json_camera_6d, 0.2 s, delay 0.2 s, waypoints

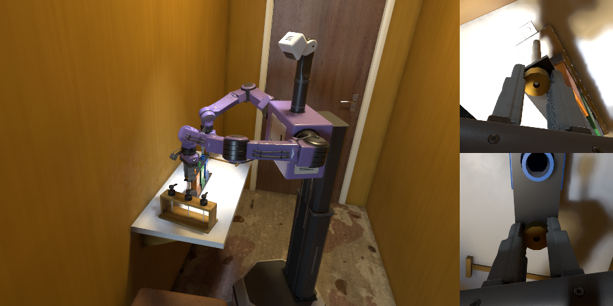R -131 -8 1727, -6 91 42, -100 -5 -2, 25. L -191 110 1470, -5 90 43, -58 -37 72, 26. Base. Camera 879, 5 -90 -43
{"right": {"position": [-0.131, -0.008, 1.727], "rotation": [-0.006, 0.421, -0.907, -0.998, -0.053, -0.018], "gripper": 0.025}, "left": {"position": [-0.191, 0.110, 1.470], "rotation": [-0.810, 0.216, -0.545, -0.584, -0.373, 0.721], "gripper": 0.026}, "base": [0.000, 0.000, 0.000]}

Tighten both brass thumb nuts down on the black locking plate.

{"right": {"position": [-0.132, -0.009, 1.729], "rotation": [-0.879, 0.159, -0.449, -0.473, -0.394, 0.788], "gripper": 0.000}, "left": {"position": [-0.191, 0.111, 1.470], "rotation": [-0.907, -0.216, 0.361, 0.418, -0.369, 0.830], "gripper": 0.000}, "base": [0.000, 0.000, -0.001]}
